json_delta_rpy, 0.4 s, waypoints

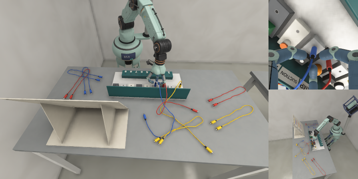R 587 155 77, 11 -6 -99, -10 99 -7, 28, tips 0 -23 133, 19 11 132, -19 11 132. Base. Camera 1178 -41 688, -67 5 -74, 10 99 -2

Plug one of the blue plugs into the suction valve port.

{"arm": {"position": {"x": 0.9, "y": -1.0, "z": 0.5}, "grip": 0.13, "thumb": {"thumb_x": 0.0, "thumb_y": 6.0, "thumb_z": 0.0}, "index": {"index_x": -4.0, "index_y": -2.0, "index_z": 0.0}, "middle": {"middle_x": 4.1, "middle_y": -2.1, "middle_z": 0.0}}, "base": {"forward": -0.1, "left": -0.1, "turn_left": 0.0}}
